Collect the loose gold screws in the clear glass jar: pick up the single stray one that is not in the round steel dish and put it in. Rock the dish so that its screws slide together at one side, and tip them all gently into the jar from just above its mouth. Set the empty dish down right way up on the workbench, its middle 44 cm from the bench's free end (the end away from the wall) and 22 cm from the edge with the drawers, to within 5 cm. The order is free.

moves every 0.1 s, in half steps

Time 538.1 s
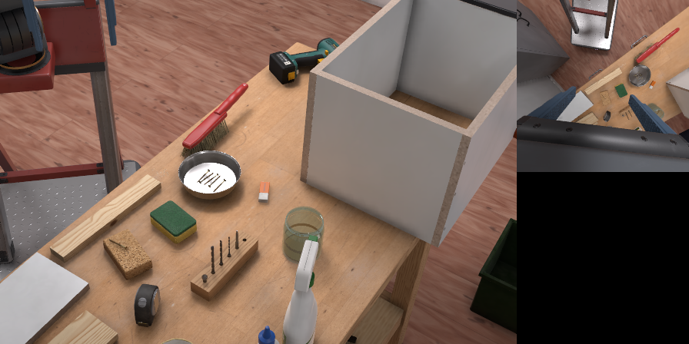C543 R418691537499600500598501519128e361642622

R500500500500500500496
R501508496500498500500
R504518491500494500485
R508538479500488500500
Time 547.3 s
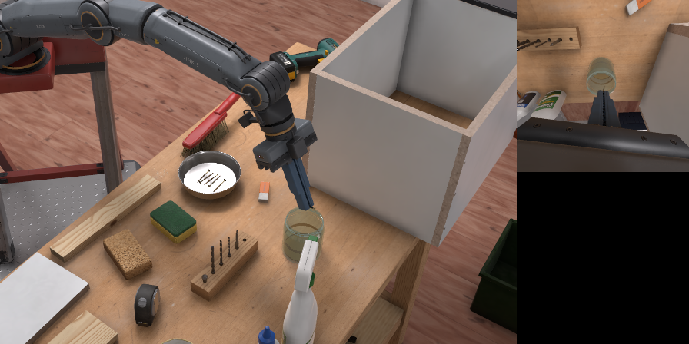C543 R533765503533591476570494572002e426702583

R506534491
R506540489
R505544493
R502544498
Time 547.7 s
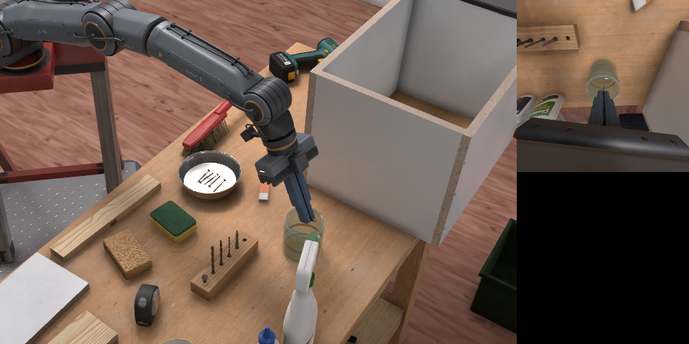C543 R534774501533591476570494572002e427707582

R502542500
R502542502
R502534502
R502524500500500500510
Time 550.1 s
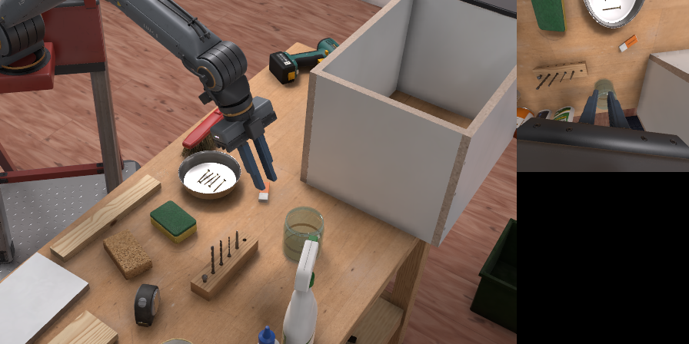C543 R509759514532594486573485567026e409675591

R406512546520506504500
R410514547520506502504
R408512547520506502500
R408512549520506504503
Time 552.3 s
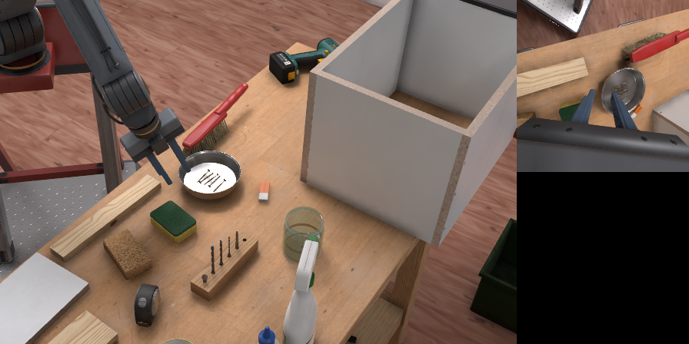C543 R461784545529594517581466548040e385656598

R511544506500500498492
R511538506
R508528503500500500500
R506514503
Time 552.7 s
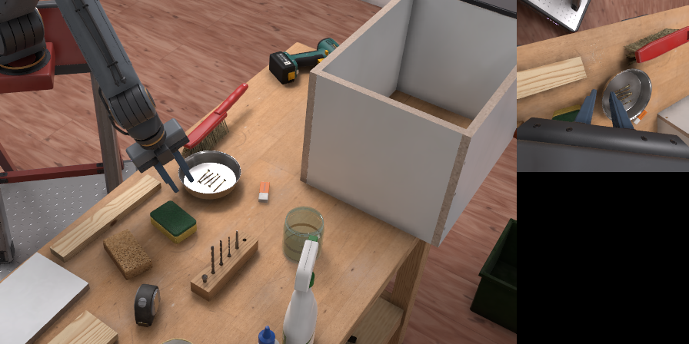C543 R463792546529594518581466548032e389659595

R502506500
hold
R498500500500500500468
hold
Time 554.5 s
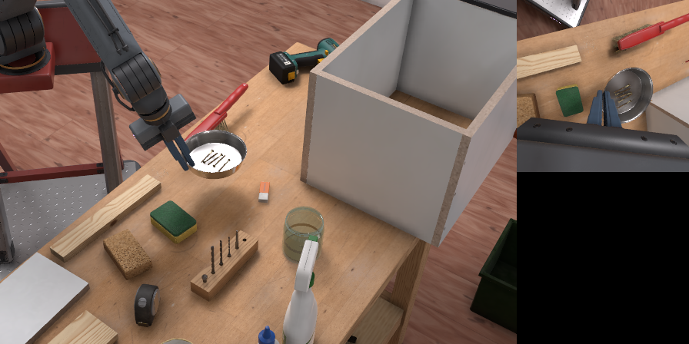C543 R469769538529595513582468548005e385655600

R552436434476510496500
R558446425470514495500
R560452423468514494500
R561452421467514494500
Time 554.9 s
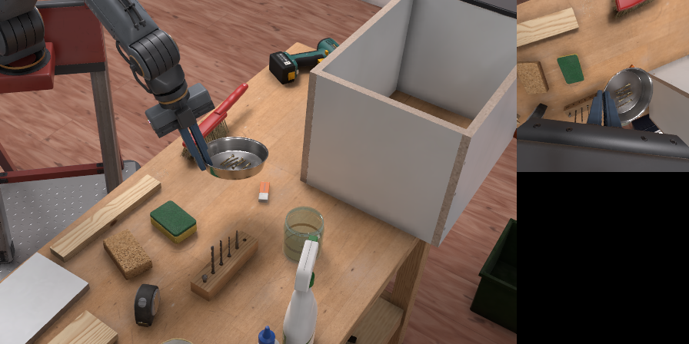C543 R481756523532594491585476546005e388656601

R561452421467512494500
R559448421467512494500
R559450421467514494500
R560450423467514494500
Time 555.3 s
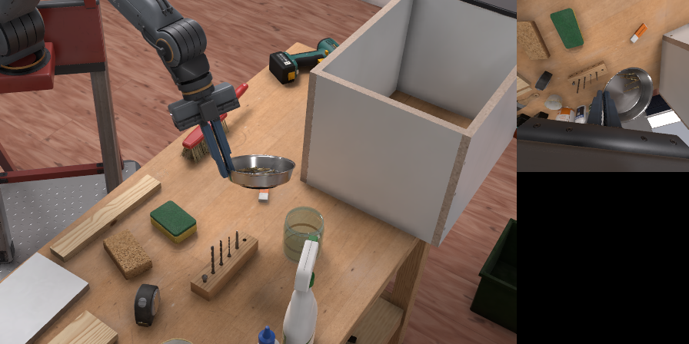C543 R494746505531588464590485542005e395660600

R555454431468512494500
R547458439472510495500
R534468455480506496500
R521482473489504496500
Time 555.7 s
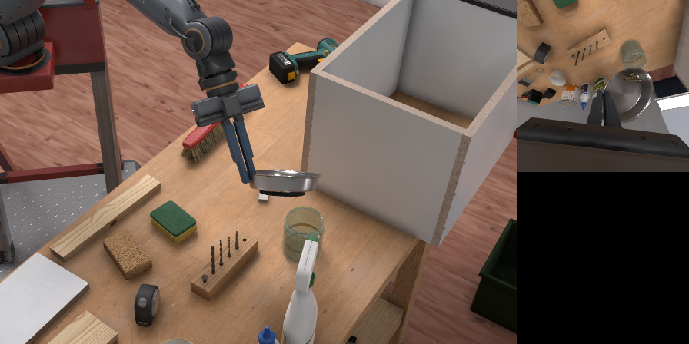C543 R504737492530579446592491537005e402665597

R508492487492502497500
hold
R500496500
hold
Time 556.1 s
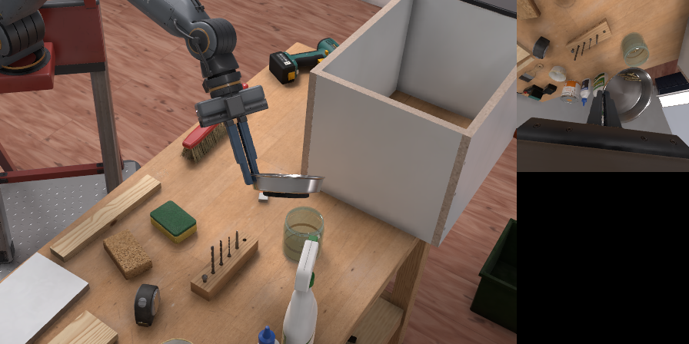C543 R505736491530577443593491537005e403666597

R500498500500498498500
R500498500497490504500
R500498500492482513500
R500498500486468524500
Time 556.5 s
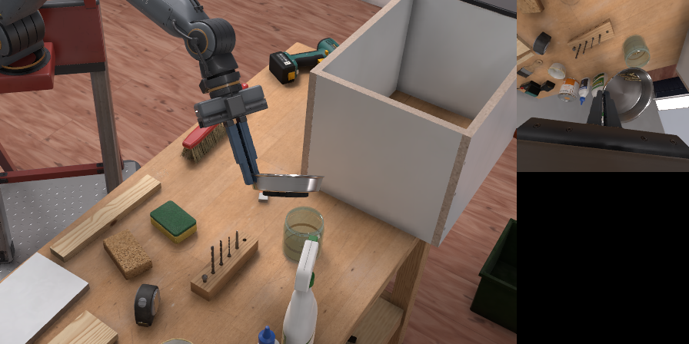C543 R505736491530577443590497543005e403666597

R500498500480454533500
R500496500477444539500
R500498500474438542500
R500498500476442542500
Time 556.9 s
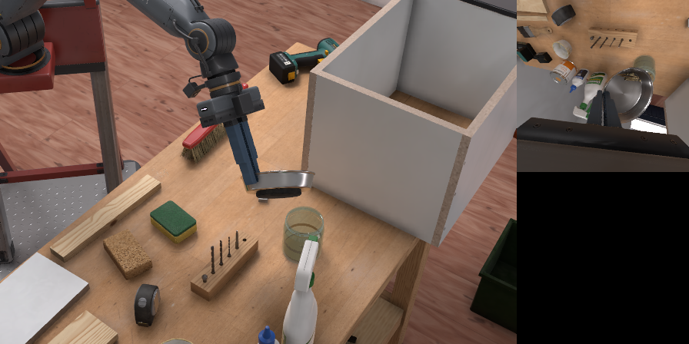C543 R505737491530577443561530573005e403666597

R500498500479448537500
R500498500483462527500
R498496500489476514500
R502496502500496502500
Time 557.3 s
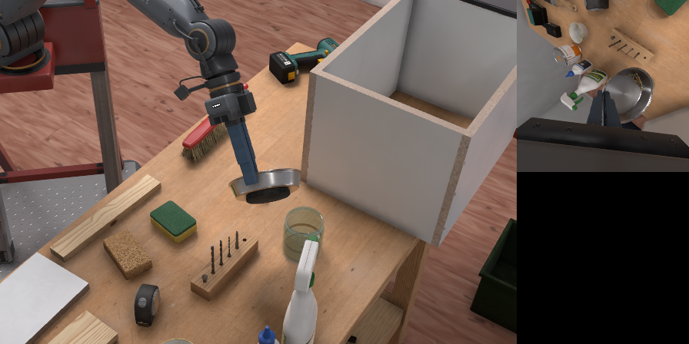C543 R505736491531576443529550582005e403666597

R500498500508514489500
R500500500514532476500
R498498500518548465500
R500498502522558457500
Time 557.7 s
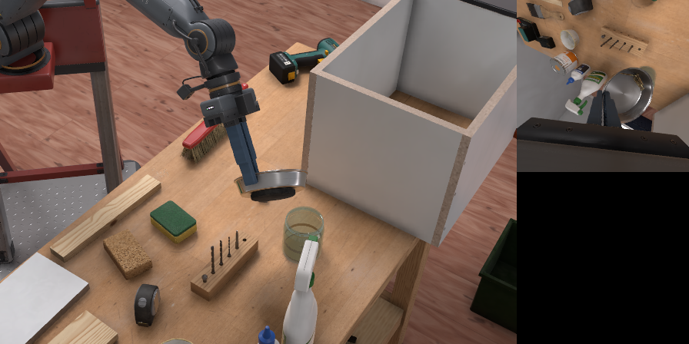C543 R505736490530577443548539579005e403666597

R500498502525560454500
R500496502524558456500
R500498500523552461500
R500498500517538471500
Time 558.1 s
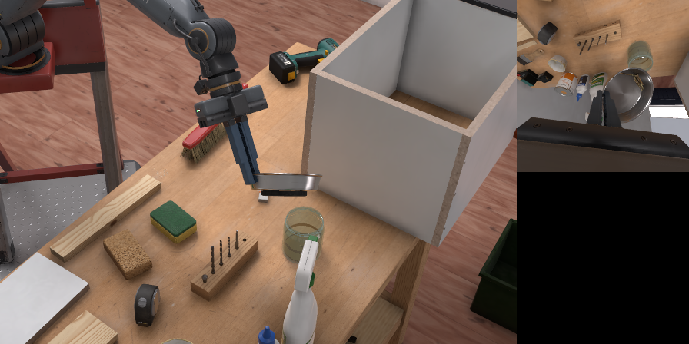C543 R505736491530577443588501548005e403666597

R500498500509524481500
R503500496
R510504490496500499500
R518510479489492506500
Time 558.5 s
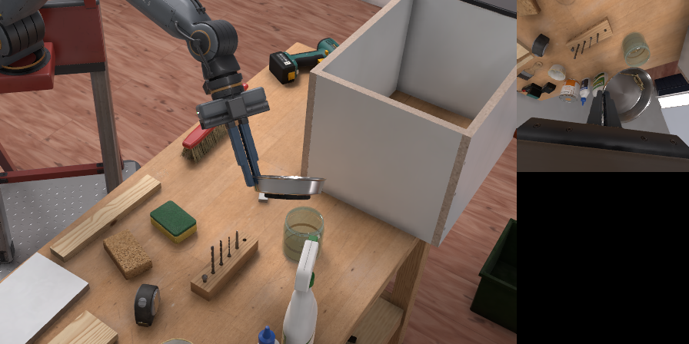C543 R506737489530576443592493538005e404667596

R528514470484486509500
R535518462481484513500
R540518458479482515500
R540520460479482515500
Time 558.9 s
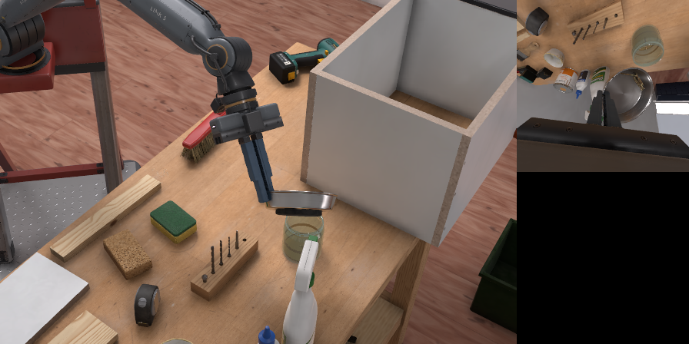C543 R513741481529572436587509549005e411676592

R533514465482484511500
R523510476486490508500
R513506486493494503500
R505500495496496499500
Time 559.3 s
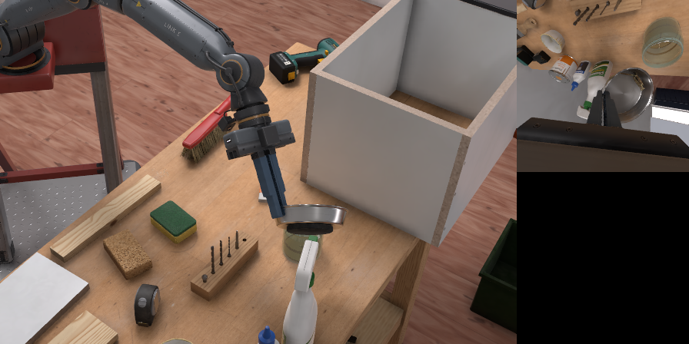C543 R519744476529567432581520555005e416683589

R500498498
hold
hold
R500500502501504494500
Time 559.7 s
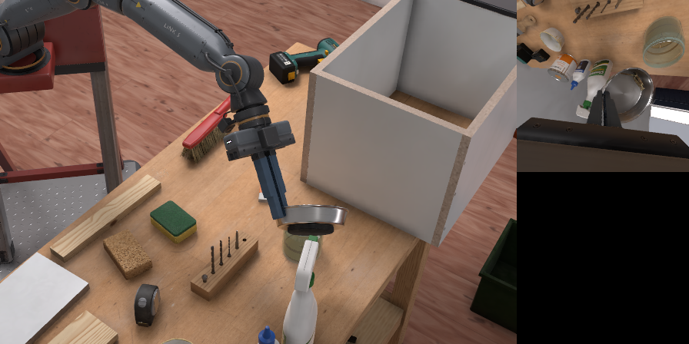C543 R519744476530567432581520555005e416682589

R497502504502508488500
R497506508502512480500
R496510511503516474500
R496514513503518472500
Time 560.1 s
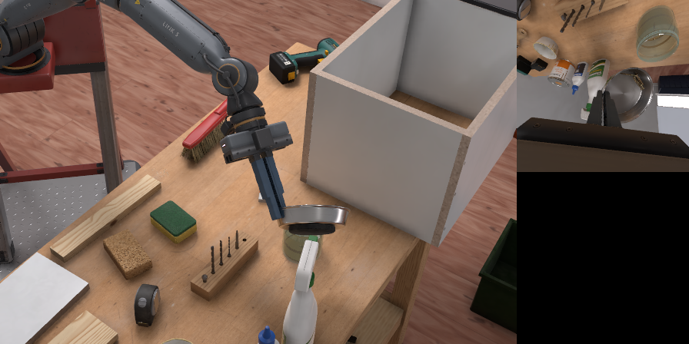C543 R518746477533563430589506546005e414679591

R494514511505520470500
R494514511505520470500
R494512511503518470500
R496514513503518470500
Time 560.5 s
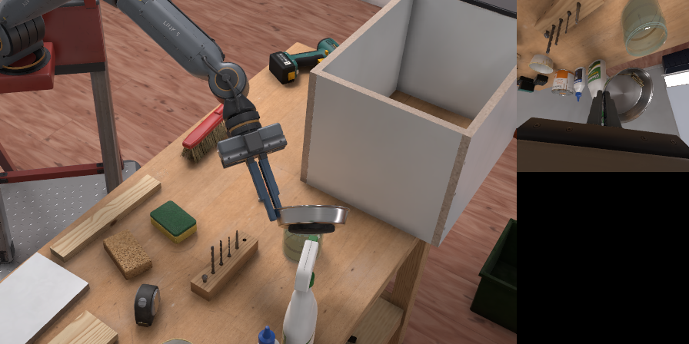C543 R517749479535558427593487534005e412676593

R494514513504520468500
R496512513504520468500
R496512511503518472500
R496510509504514478500
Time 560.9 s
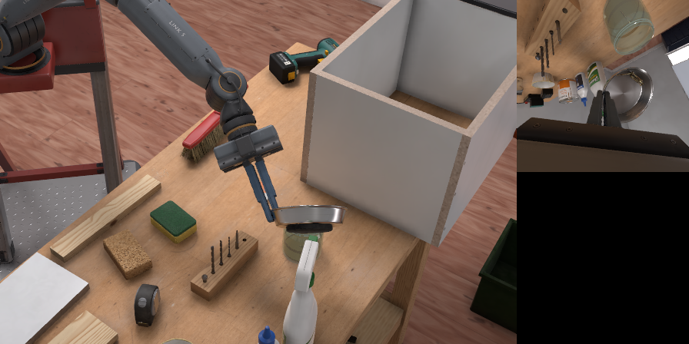C543 R516753482537552423591464519005e412675595

R497504506502508486500
R496498499501502496500
R499494496497496508500
R499488494497490518500
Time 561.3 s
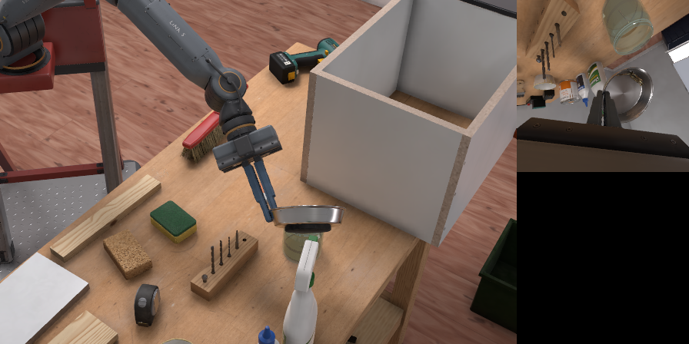C543 R516753482536552423591464519005e412674595

R499486492495486526500
R498482487495484530500
R500482490495484530500
R500480490495484528500
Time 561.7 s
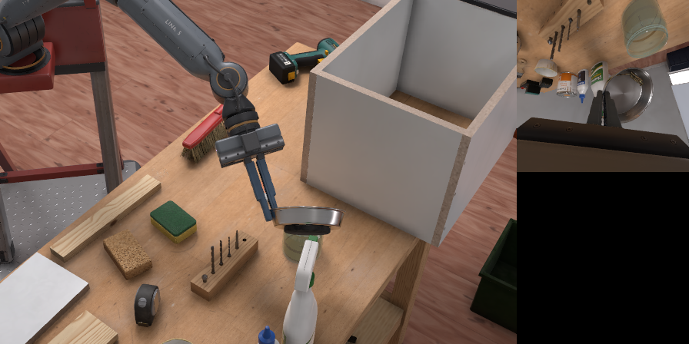C543 R515751480532558425594486530005e412675594

R501480492493484525500
R499486492495488519500
R499490496498492514500
R500494498499496506500
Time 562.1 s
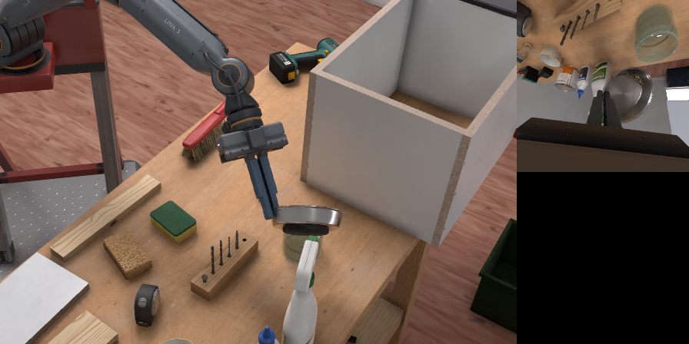C543 R515748479529561427592502539005e413677593

R500496500
hold
hold
hold
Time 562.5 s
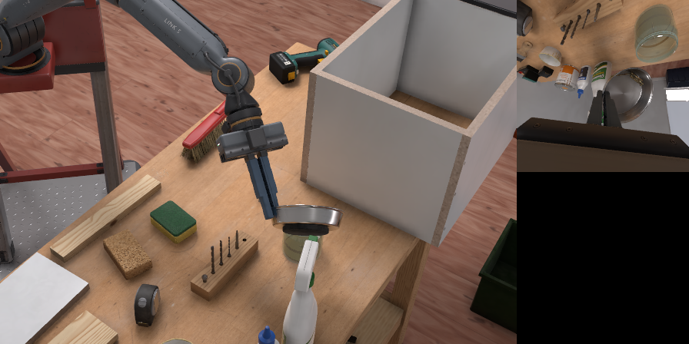C543 R515748479529561427592503539005e413677593

hold
R501500506494500497500
R500504514489502496500
R499508526480502496500
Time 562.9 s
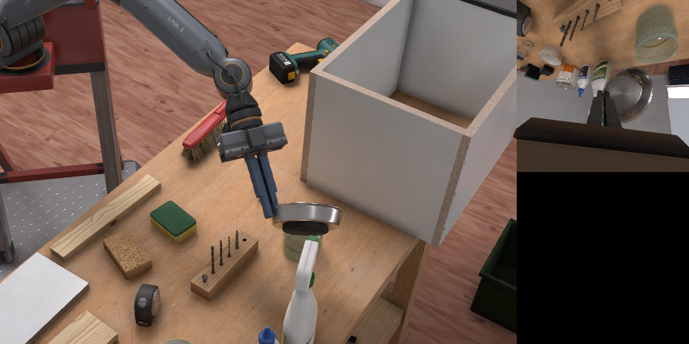C543 R515749481529557423592504538005e413676594

R502510535476502496500
R502508535474500497500
R501504527474500499500
R500498520474500499500
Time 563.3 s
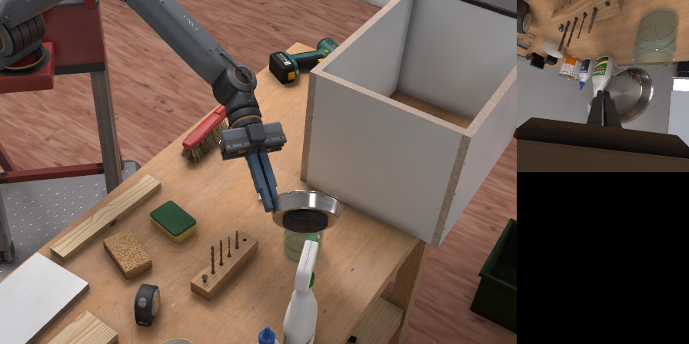C543 R516751488530540413592511537005e415674599

R501494518476500500500
R499492516478500500500
R501492514480500498500
R500494512482500499500
